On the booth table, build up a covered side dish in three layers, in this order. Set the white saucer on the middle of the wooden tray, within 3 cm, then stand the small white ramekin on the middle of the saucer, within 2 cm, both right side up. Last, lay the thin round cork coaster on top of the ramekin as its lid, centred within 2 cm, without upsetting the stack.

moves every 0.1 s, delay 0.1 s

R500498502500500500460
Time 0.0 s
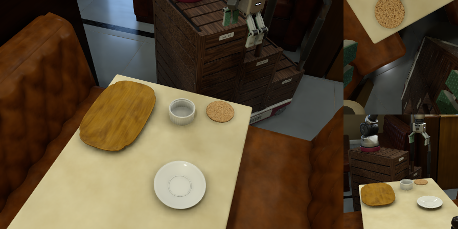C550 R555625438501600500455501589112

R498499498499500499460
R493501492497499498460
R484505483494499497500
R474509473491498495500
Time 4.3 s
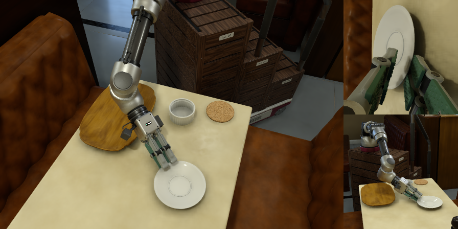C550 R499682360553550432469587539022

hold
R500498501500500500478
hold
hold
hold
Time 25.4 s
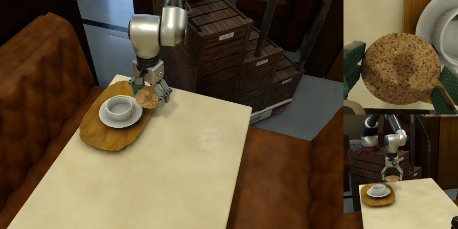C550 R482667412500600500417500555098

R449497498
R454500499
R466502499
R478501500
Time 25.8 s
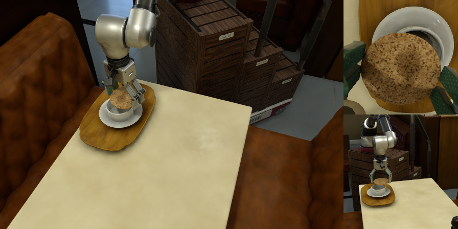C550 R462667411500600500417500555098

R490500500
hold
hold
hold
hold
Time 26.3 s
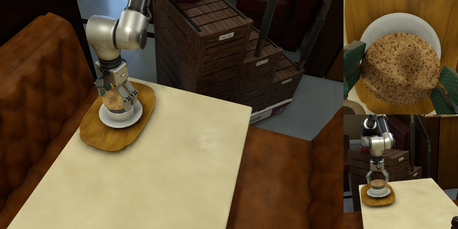C550 R458668410500600500417500555098

hold
R502498501
hold
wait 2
R500502501
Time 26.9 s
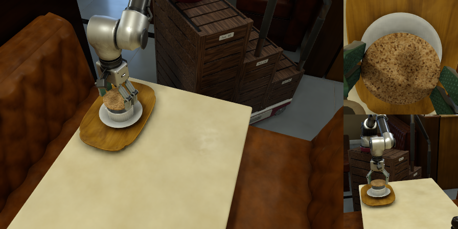C550 R458668410500600500417500555098

R500506502
R500510502
R500510501
R501508501
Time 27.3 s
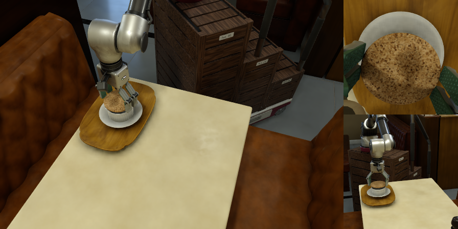C550 R458671411500600500417500555098

R501504501500500500514
hold
hold
hold
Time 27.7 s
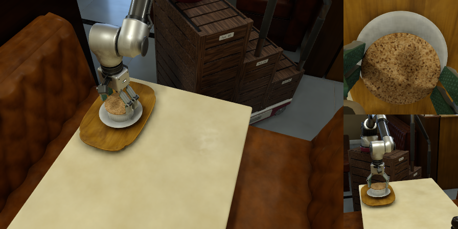C550 R458673410500600500417500555104

hold
hold
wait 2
R501493502
R501485504
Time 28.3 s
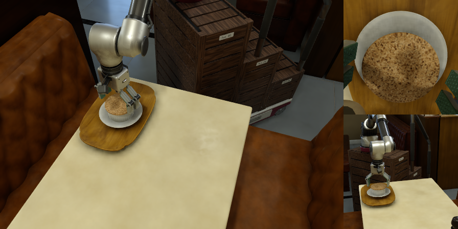C550 R458673411500600500417500555112

R503474509
R505465513
R507459518
R508457522
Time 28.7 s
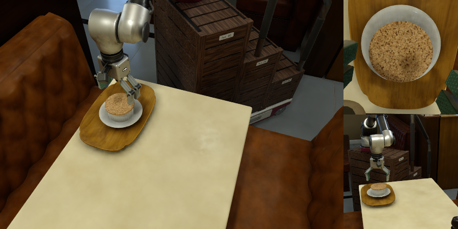C550 R460663414500600500417500555112

R508459523
R508464522
R506473517
R505482512
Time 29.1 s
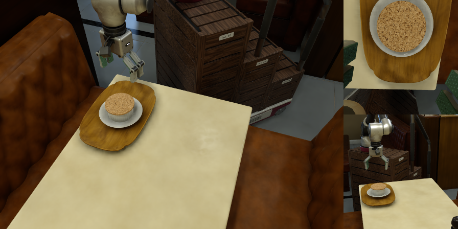C550 R463648423500600500417500555112

R503491506
hold
R500498501
hold
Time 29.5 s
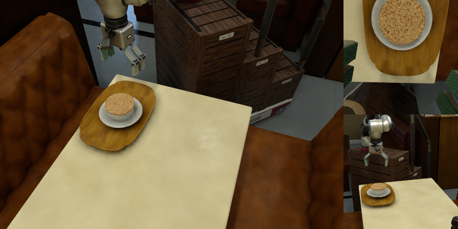C550 R464645425500600500417500555112

hold
hold
hold
hold
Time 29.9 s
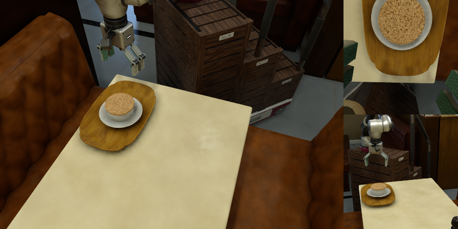C550 R463645425500600500417500555112

hold
hold
hold
hold
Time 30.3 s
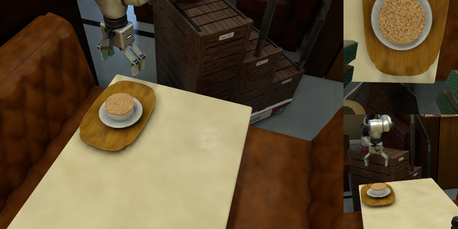C550 R463645425500600500417500555112

done
